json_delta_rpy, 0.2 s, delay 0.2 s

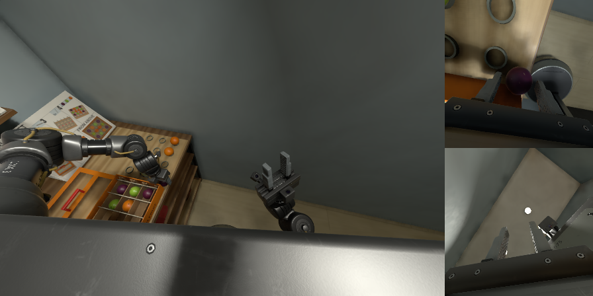R 286 -109 482, 18 30 94, -56 82 -15, 40. L 391 328 43, -1 0 -100, -18 -98 0, 64. Base. Camera 121 4 780, 56 3 -83, 5 -100 0

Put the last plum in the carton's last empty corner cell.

{"left": {"grip": 0.40}}
